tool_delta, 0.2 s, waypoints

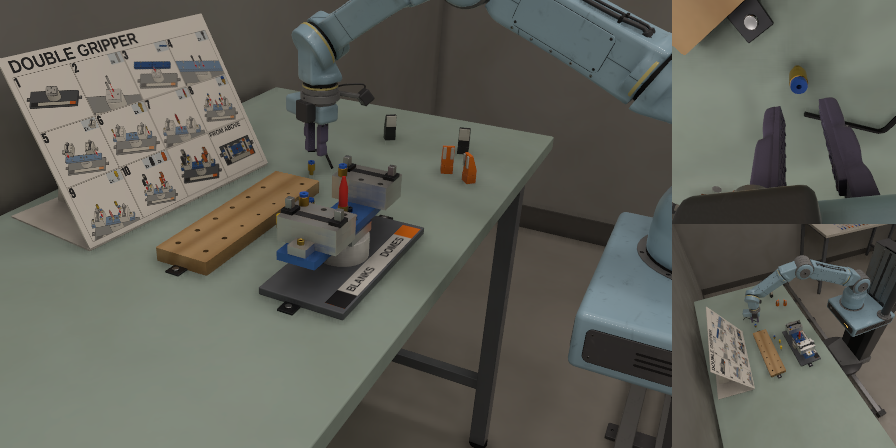R -20 494 1276, 0 100 -1, -64 1 77, 24. Base. Camera 549, 1 45 89, 100 -2 0

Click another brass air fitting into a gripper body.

R499501499500500500500 B500500500
